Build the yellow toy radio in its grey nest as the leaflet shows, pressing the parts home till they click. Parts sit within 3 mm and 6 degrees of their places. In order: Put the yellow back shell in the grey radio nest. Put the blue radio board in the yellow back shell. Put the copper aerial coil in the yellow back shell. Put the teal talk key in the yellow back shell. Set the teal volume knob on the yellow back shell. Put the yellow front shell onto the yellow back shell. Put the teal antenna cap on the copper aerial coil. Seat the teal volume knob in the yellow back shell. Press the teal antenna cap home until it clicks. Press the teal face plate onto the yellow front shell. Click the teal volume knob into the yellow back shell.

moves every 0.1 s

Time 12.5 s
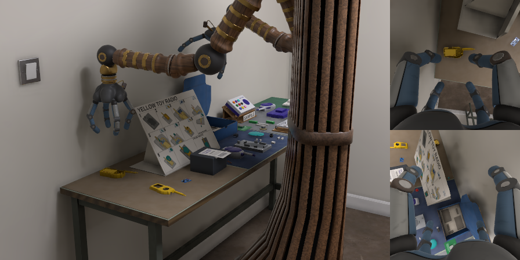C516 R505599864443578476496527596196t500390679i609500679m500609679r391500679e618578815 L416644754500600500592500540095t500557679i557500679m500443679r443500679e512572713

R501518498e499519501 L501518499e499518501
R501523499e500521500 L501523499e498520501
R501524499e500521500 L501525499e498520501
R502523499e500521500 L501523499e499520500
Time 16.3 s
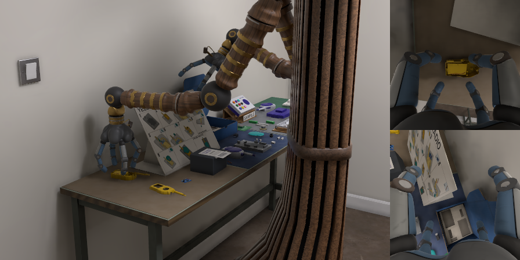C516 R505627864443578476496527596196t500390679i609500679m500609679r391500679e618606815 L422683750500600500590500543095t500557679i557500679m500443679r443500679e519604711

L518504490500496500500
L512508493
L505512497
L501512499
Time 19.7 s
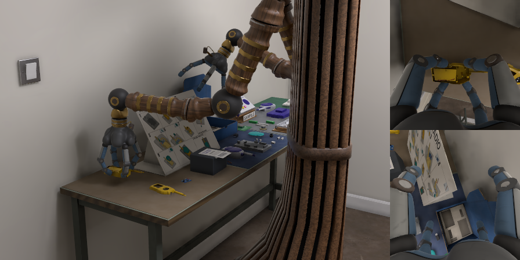C516 R504627864443578476496527596196t500390679i609500679m500609679r391500679e618606815 L425681735494600502589504546066t500543678i539502677m497457677r456497678e527609704

L522480479502515512500
L533480488501522514500i489489496m507516495r519514492
L538480496500526515500
L539482502498528513500
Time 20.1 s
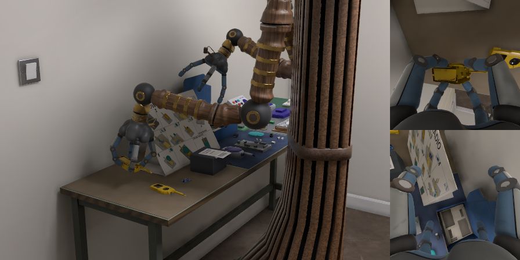C516 R505627863443578476496527596196t500390679i609500679m500609679r391500679e618606815 L438672731475596509596524514066t500543678i539502677m497458677r456498678e551616695

L539485506496529511500t499488495i489487495
L538487509494530510500
L537489511493530509500t499488496i490487496m508515494
L536490512493530507500
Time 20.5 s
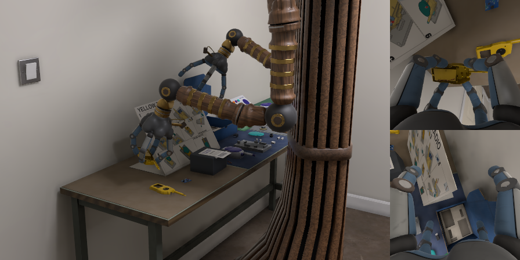C516 R505627864443578476496527596196t500390679i609500679m500609679r391500679e618607815 L454666735466593513588536468066t500543678i539502677m497457677r456498678e572617689

L535492514492530505500
L533493515492529504500
L531495515492529504500
L529496515492530503500
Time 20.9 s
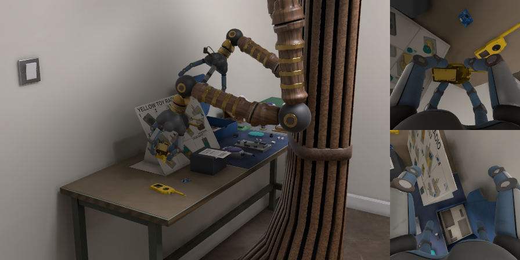C516 R505627863443578476496527596196t500390679i609500679m500609679r391500679e618607815 L468663742466593517561535429066t500543678i539502677m497457677r456498678e582616684

L528496516492530502500t499488495m509516494r520514492
L527496516492530502500
L525495517493530503500
L524496516493530503500
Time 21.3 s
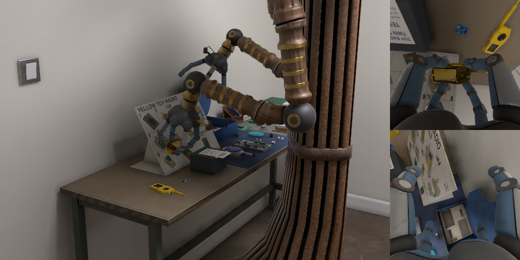C516 R505627863443578476496527596196t500390679i609500679m500609679r391500679e618607815 L480661749471594520521527406066t500543678i539502677m497457677r456498678e586615680

L523496516493530503500
L521496516493529503500t499488495m510516494r519514492
L520496516493529504500t499488495
L520495516494530505500t499488496m511516494r520514492
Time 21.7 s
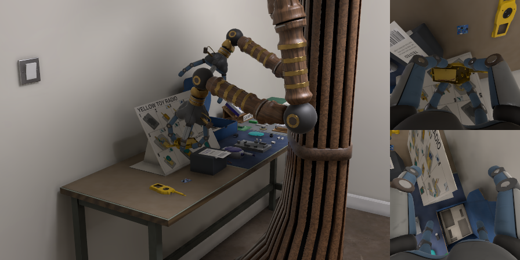C516 R505627864443578476496527596196t500390679i609500679m500609679r391500679e618607815 L489660757475594522475516404066t500543677i539502677m497457677r456498678e586615677

L518495515495529505500t499488496
L514496512496523505500t499488496
L510497508497516504500t499488496
L506498503498508502500t499488496
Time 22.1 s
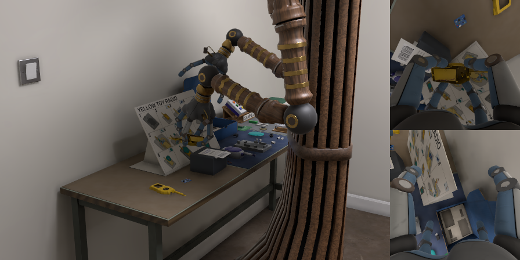C516 R505627863443578476496527596196t500390679i609500679m500609679r391500679e618607815 L494658762476594524446507416066t500543678i539502677m497457677r456498678e585615675

Lt499488495i489487495
Lt499488495
Lt499488496
Lt499488496m511516494 B500500499
Lt499488496 B496499493
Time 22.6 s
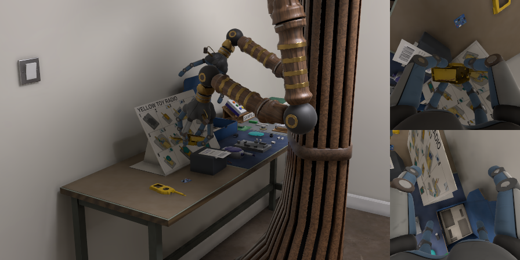C516 R505627864443578476497527596196t500390679i609500679m500609679r391500679e618607815 L495658762476594524445507417066t500543678i539502677m498457677r456498678e585615675

Lt499488496 B490497480
L502499500t499488496 B483495466
L504499501500500501500t499488496m512516494 B476493454
Lt499488495 B470491444
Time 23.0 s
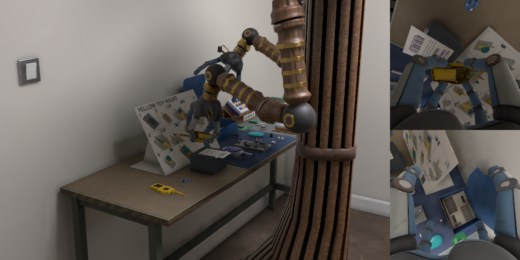C516 R527627874441579483508527596196t500390679i609500679m500609679r391500679e631606814 L505658774479594527436507423066t500543678i540502677m498457677r456498678e585614677

Lt499488495 B466490435
Lt499488495 B464491430
Lt499489495 B463491428
Lt499489495 B463491428
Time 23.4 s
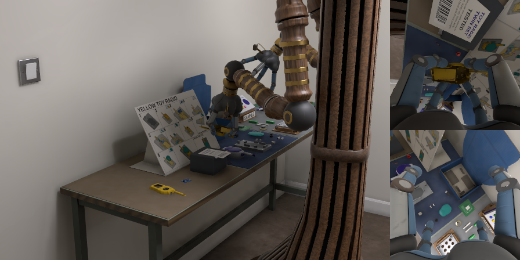C516 R572627888438578496528527592196t500390679i609500679m500609679r391500679e659607807 L529658795484594530421507439066t500542677i540502677m498457677r456498678e586615683

Lt499489496 B465491431
Lt499489496 B468491437
Lt499489496 B473492446
Lt499489496 B479494457
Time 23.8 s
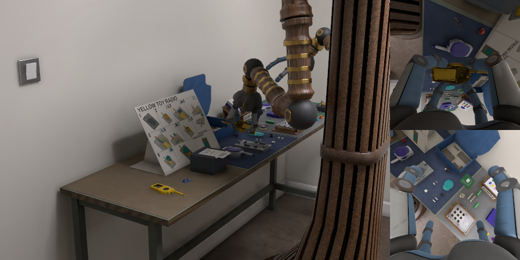C516 R611627892438578507544527585196t500390679i609500679m500609679r391500679e683607795 L552658808490594533411507454066t500542677i540502677m498457677r456498678e588615687

Lt499489496 B485496470
L497500499t499489496 B492498484
Lt499489496m512516493
Lt499489496
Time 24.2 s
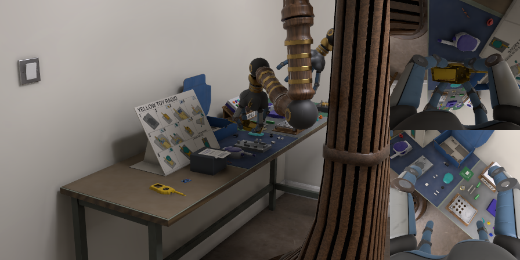C516 R619627891438578510548527584196t500390679i609500679m500609679r391500679e690606790 L557658810491594533410507458066t500542677i540502677m498457677r456498678e588614688

Lt499489496
Lt499489496
Lt499489496
Lt499489496
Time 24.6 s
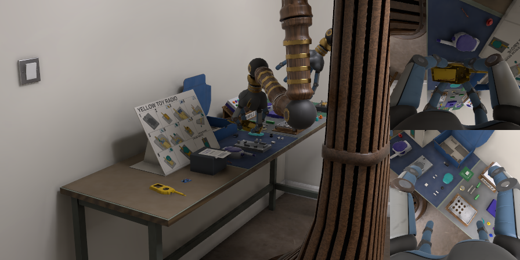C516 R619627892439578510548527584196t500390679i609500679m500609679r391500679e690607790 L557658810492594533410507458066t500542677i540502677m498457677r456498678e588615689

Lt499489496
Lt499489496
Lt499489496
Lt499489496
L500497499t499489496
